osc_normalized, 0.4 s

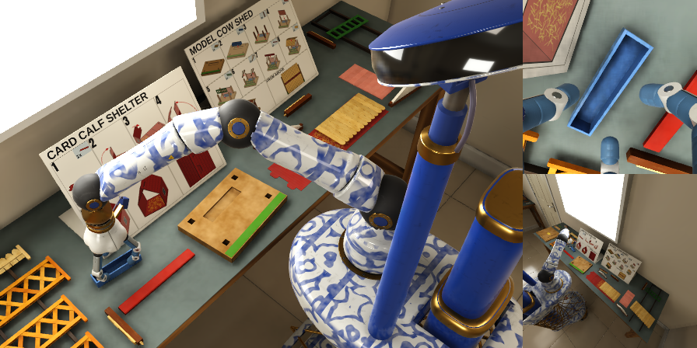R 503 397 51, 1 1 -100, -99 12 0, 59, tips 0 -38 147, 32 19 147, -32 19 147. Base. Camera -253 730 1207, 44 -49 -75, -74 -67 0

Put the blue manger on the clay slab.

[0.007, -0.016, -0.154, -0.001, 0.002, -0.014, 0.35, 0.000, 0.038, -0.002, -0.041, -0.025, 0.000, 0.041, -0.025, 0.000, 0.000, 0.000, 0.000]
